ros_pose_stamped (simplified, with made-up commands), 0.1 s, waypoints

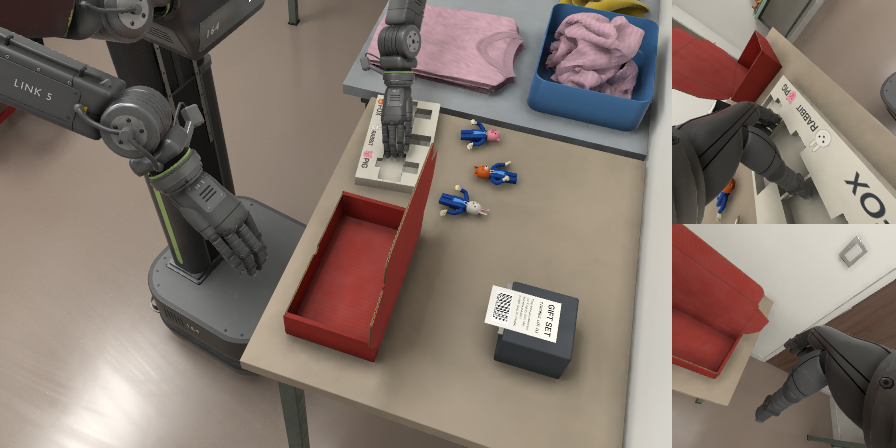R 413 -390 1090, 0 0 -100, 100 0 0, 81, tips 13 -10 103, 18 89 104, 3 90 105, -11 90 102, -24 88 86. L 377 166 802, 17 4 -98, -32 95 -2, 81, tips 12 11 103, 18 -87 104, 3 -86 105, -11 -86 102, -24 -88 86. Base. Camera 796 -739 1760, -33 52 -79, 85 53 0
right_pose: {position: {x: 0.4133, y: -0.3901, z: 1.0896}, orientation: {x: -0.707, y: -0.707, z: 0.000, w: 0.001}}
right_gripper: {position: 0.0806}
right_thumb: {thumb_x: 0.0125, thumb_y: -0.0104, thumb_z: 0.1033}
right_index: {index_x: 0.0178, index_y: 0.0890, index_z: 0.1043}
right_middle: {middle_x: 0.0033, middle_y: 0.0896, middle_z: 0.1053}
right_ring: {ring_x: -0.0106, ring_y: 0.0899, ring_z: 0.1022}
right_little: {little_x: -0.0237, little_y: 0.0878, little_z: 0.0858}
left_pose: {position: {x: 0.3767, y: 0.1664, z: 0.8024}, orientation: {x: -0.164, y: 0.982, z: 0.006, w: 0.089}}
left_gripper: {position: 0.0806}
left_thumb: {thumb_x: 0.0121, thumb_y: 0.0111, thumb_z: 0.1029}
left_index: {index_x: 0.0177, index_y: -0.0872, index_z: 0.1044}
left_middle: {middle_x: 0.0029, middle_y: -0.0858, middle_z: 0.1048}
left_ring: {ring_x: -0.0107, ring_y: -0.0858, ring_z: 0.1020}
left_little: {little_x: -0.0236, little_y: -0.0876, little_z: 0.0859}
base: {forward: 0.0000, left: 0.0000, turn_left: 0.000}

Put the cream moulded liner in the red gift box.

right_pose: {position: {x: 0.4138, y: -0.3908, z: 1.0892}, orientation: {x: -0.707, y: -0.707, z: 0.000, w: 0.001}}
left_pose: {position: {x: 0.3769, y: 0.1655, z: 0.8189}, orientation: {x: -0.165, y: 0.982, z: 0.006, w: 0.089}}
left_gripper: {position: 0.0700}
left_thumb: {thumb_x: 0.0127, thumb_y: -0.0072, thumb_z: 0.1065}
left_index: {index_x: 0.0178, index_y: -0.0816, index_z: 0.1058}
left_middle: {middle_x: 0.0031, middle_y: -0.0787, middle_z: 0.1054}
left_ring: {ring_x: -0.0105, ring_y: -0.0828, ring_z: 0.1026}
left_little: {little_x: -0.0235, little_y: -0.0891, little_z: 0.0853}
base: {forward: 0.0003, left: 0.0005, turn_left: -0.001}
